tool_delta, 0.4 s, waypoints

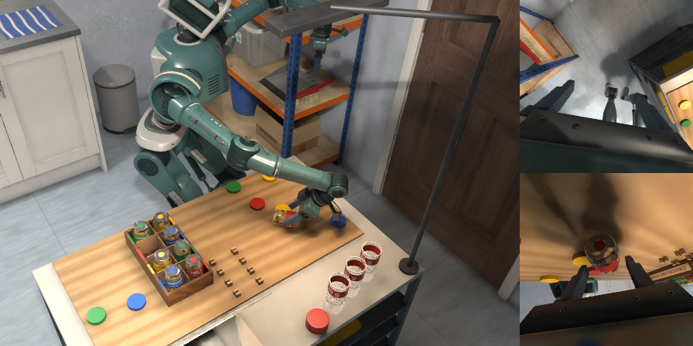R 143 1233 1184, -62 77 15, -24 0 -97, 66. L 264 1039 1811, 0 100 0, -19 0 -98, 110. Base. Camera 1292, 2 67 75, 100 -4 0

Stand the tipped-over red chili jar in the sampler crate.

R514500518500500500500 L500500500 B500500500
